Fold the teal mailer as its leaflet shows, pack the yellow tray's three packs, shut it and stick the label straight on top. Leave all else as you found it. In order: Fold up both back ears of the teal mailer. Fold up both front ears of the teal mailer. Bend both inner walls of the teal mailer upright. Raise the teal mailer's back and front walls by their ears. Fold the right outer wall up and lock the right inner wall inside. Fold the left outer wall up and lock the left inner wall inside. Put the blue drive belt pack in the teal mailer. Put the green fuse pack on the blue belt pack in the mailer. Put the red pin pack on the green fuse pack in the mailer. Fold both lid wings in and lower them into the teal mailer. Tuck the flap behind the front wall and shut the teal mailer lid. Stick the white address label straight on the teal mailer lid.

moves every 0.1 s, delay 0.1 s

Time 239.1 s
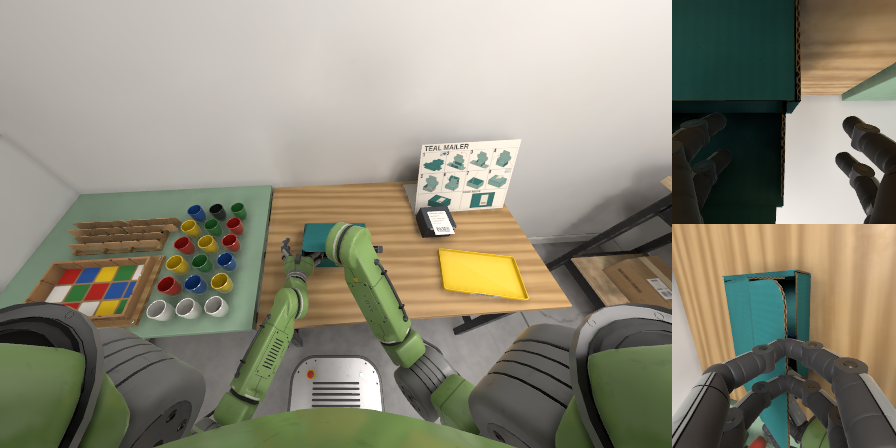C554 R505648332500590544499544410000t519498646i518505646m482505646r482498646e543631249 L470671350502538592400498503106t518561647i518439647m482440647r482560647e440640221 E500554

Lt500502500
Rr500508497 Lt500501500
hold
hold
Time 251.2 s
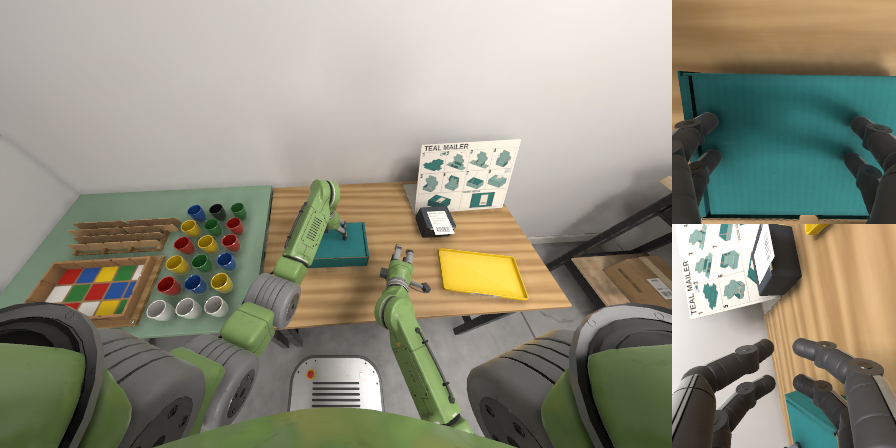C554 R553664336531542585485591461015t518484646i518516647m482516647r482484647e559635210 L490677365500599511600500503115t518566647i518434647m482433646r482566646e464621286 E500554

L497494498m500504502
L490488498500500499500
R500499499 L482482497499500499500m500501500r500501500
L475480495498500500500m500499499r500501500
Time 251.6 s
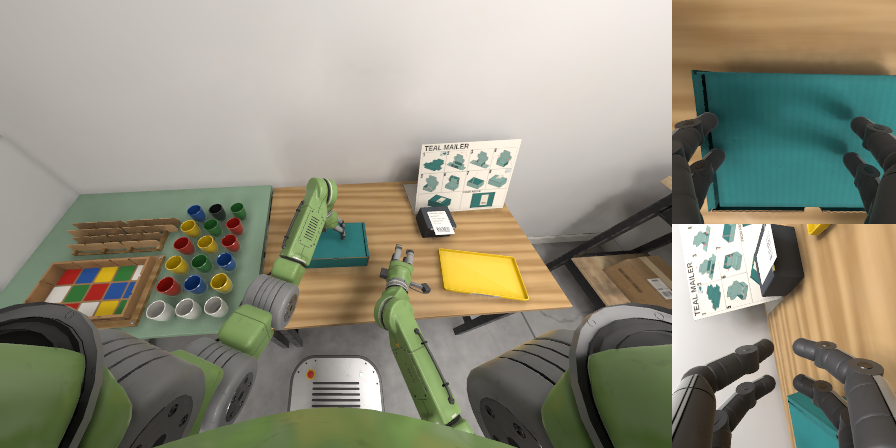C554 R553664336532541586485591462015t518484646i518516647m482516647r482484647e559635210 L486672364501600510600499503115t518566647i518434647m482437648r482565647e462620285 E500554

L471479495498500500500m500498499
L468483495498500500500
L466488494
L465492493
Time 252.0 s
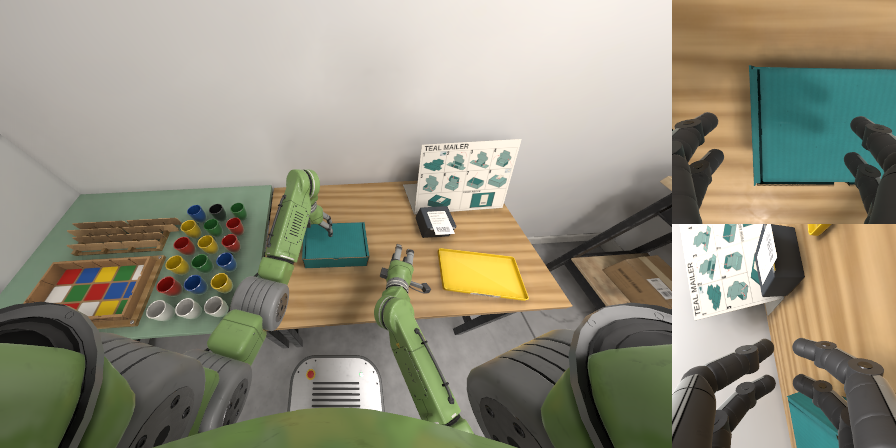C554 R554664336532541586486591462015t518484646i518516647m482516647r482484647e559635210 L475666362501600508600499503115t518566647i518434647m482435647r482566647e459619284 E500554

L466494493
L471495494
L479497496
L489499497
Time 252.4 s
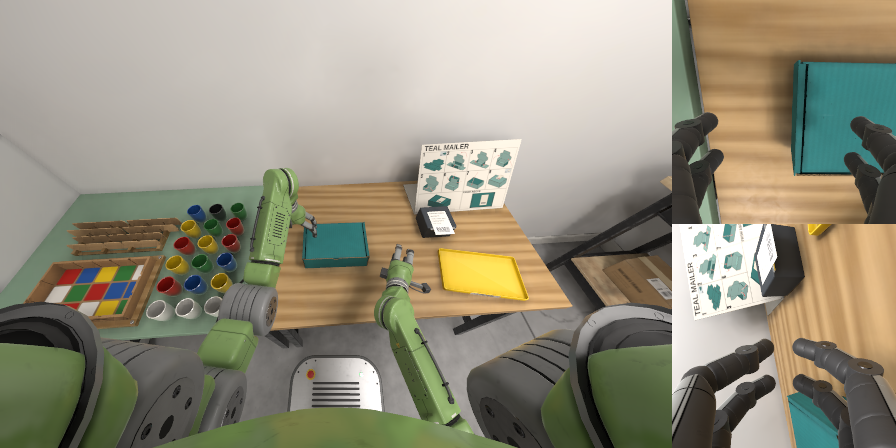C554 R554664336532541586486591462015t518484646i518516647m482516647r482484647e559635210 L462664360501600508600499503115t518566647i518434647m482435647r482566647e454619281 E500554

L496499499
hold
hold
hold
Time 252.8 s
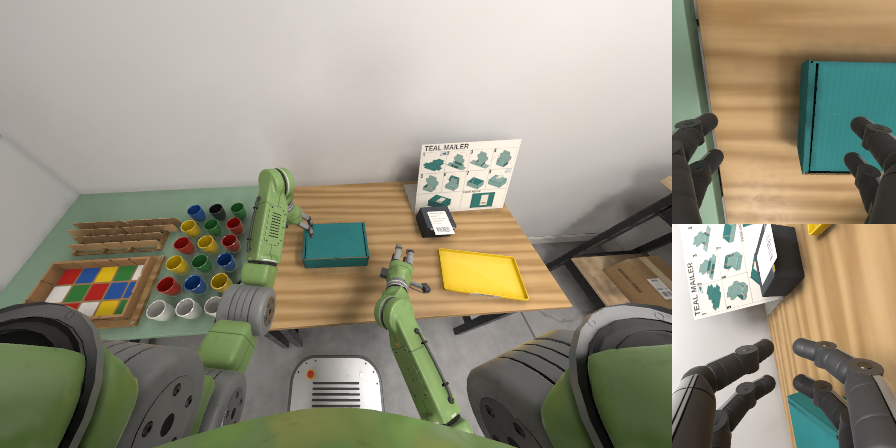C554 R554664336532541586486591462015t518484646i518516647m482516647r482484647e559635210 L460663360501600507600499503115t518566647i518434647m482435647r482566647e453619280 E500554

hold
hold
R500499498
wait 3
B499497500
